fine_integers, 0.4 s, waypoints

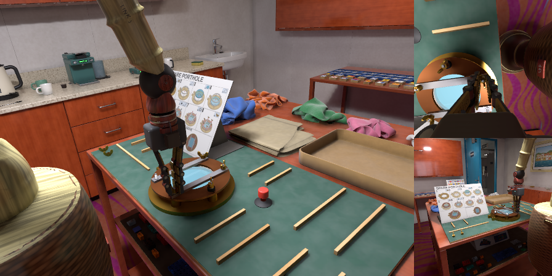R 396 -12 85, -1 0 -100, -100 9 1, 13. Base. Camera 109 -586 487, 53 75 -40, 79 -61 -8
39586,-1232,8527,21089,-23193,-15,1328,0,0,0

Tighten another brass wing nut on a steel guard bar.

39558,-1228,8589,11363,-29217,2,0,-9,-2,-1
